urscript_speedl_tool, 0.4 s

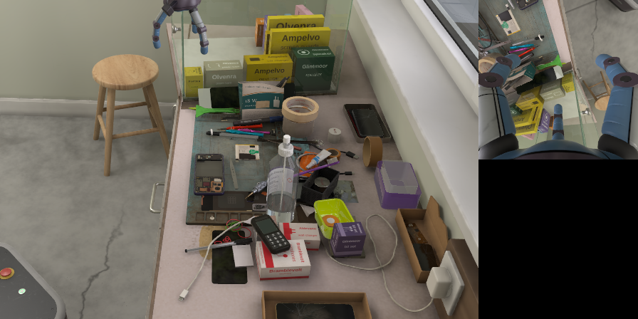R -109 607 1311, 6 100 1, -69 3 73, 126, tips 0 -71 147, 62 35 147, -62 35 147. Camera 865, 3 60 80, 100 -4 0

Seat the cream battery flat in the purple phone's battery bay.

speedl(in_tool([0.009, -0.120, -0.018, 0.23, -0.43, 0.43]), a=5)
rq_move(78)
set_thumb([0.000, 0.022, 0.000])
set_index([-0.032, -0.019, -0.001])
set_middle([0.032, -0.019, -0.001])
